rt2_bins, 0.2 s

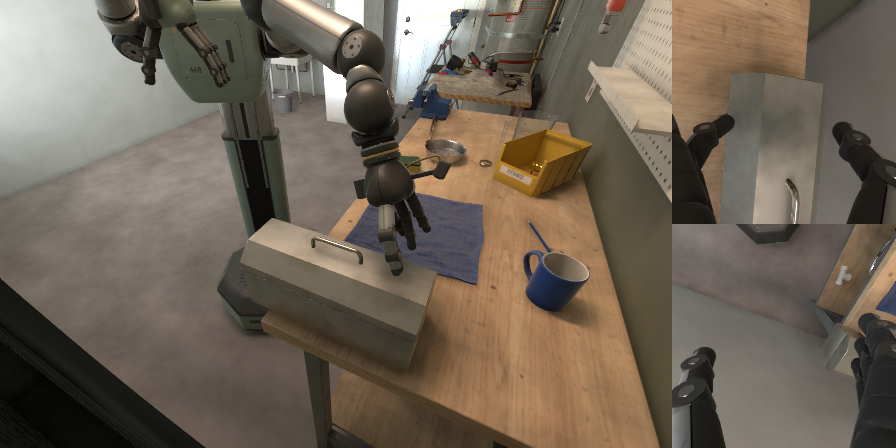R 480 71 384, 0 0 -100, 0 100 0, 126, tips 0 -75 145, 23 74 147, 0 74 147, -23 74 147. L 782 486 182, 47 25 -85, 85 -40 35, 92, tips 0 56 145, 23 -101 131, 0 -54 147, -23 -101 131. Camera 1146 383 527, -78 -1 -62, -1 100 -1

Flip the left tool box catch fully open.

0 128 128 128 128 128 128 0 128 128 128 128 128 128 128 128 128 128 128 128 126 126 124 128 128 126 69 128 128 128 128 128 128 128 128 128 128 128 128
